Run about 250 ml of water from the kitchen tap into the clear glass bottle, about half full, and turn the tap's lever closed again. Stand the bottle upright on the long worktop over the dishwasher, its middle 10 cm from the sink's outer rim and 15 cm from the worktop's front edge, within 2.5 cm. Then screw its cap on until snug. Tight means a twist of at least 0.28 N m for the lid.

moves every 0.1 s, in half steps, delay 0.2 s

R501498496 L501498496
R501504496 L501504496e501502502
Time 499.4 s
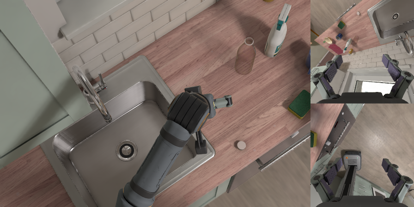C568 R683851373500600500595500469106e660821300 L512758351514590541402519492106e469754271

R501516498e501514502 L501516496e502514499
R501534498e501530502 L503532495e502530499
R501548498e500544500 L503548497e498552507
R501558498e499550498 L501558498e492568517
R501558498e500550500 L501558498e492568517
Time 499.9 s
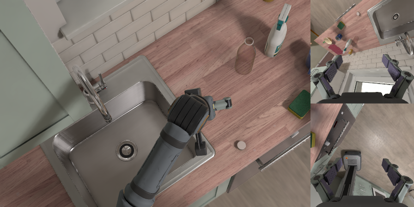C568 R683855373500600500595500469106e660824300 L512762351514590541402519492106e469757271

R501550496e500548500 L501550496e497554505
R501544496e501546502 L500546494e502544499
R501544496e501546502 L502544493e503542497
R501544496e501544502 L502544493e503540497
R501538498e501542504 L501538496e507528490
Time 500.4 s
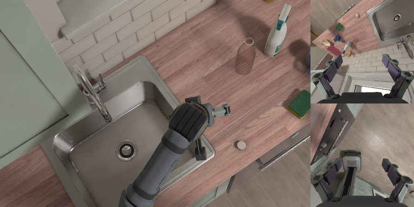C568 R683869373500600500595500469106e660838300 L512776351514590541402519492106e467773274

R501526498e502532506 L499526498e513512482
hold
hold
hold
hold
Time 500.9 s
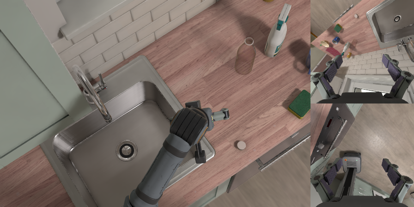C568 R683874373500600500595500469106e660844300 L512781351514590541402519492106e469777271

hold
hold
L502500499500498500500
L500502506501494498500
L497506520503488495500
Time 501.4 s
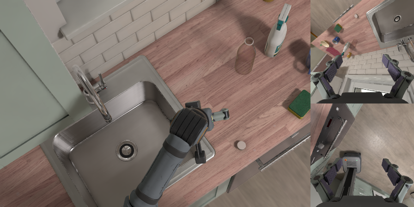C568 R683874373500600500595500469106e660844300 L511781351514590541402519492106e469777271

L491510534505482490500
L487514549506474486500
L485520565507466479500
L487526577507460475500
L487532587510454470500
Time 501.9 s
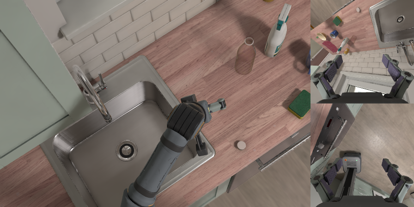C568 R683874373500600500595500469106e660844300 L510783358515588545406526480106e467781276

L488538597511448466500
L491548607510442462500
L495558614508436456500e511582576
L500566616507432452500e520592577
L506574617506430446500e529604581
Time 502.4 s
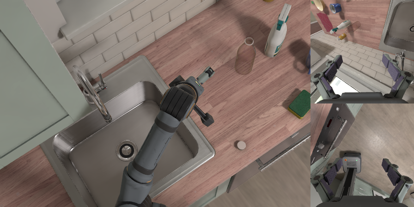C568 R683874373500600500595500469106e660845300 L507792381517581557430550449106e466796292

L515584616506428442500e544612581
L524596614504426441500e555620576
L535604607503424439500e568622570
L544608598503424437500e582622562
L554612587500426435500
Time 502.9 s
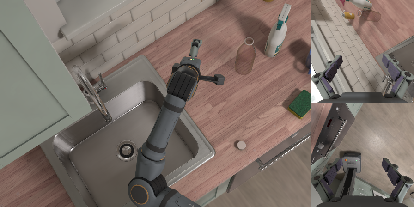C568 R683874373500600500595500469106e660845300 L509811408516571568493570429106e473819309

L563614574500428435500
L569614561499430438500
L576612549500434442500
L583606537499438444500
L586600525500442448500
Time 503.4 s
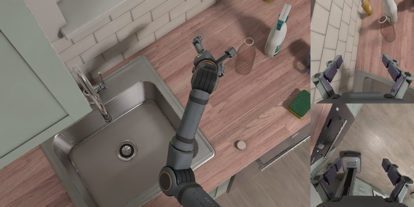C568 R683874373500600500595500469106e660845300 L522837427509566575563554445106e492844320

L587588515499446452500
L585580505498452457500
L580568498500458463500
L575558493501462466500
L566546490500468471500
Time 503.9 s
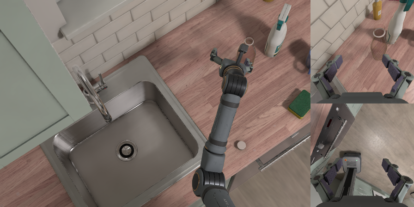C568 R683874373500600500595500469106e660845300 L541859432502565576595522479106e517861321

L555536490502474477500
L545526489501482483500
L533518491501486487500
L519508493500492492500
L509502495
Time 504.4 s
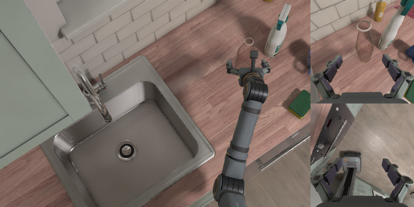C568 R683874373500600500595500469106e660845300 L554869431498564577600503501106e533868317

hold
L499498498
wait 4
L499496496
hold
L499496496
L501496496
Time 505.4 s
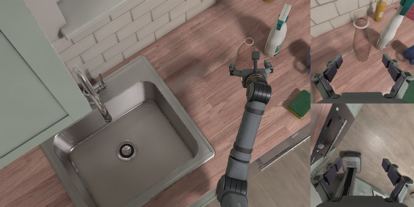C568 R683874373500600500595500469106e660845300 L556870430497564576600500503106e536868316

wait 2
L500506506
L499516519
L497526534
R499498498 L498534542
L497540549
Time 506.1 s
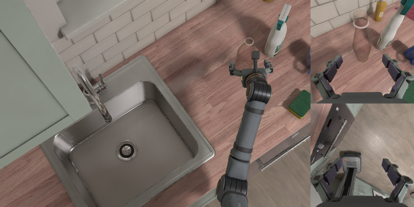C568 R683874373500600500595500469106e660845300 L556871432497564576600500504106e536868317

L497540549
L498534542
L499526532
L499514517
hold
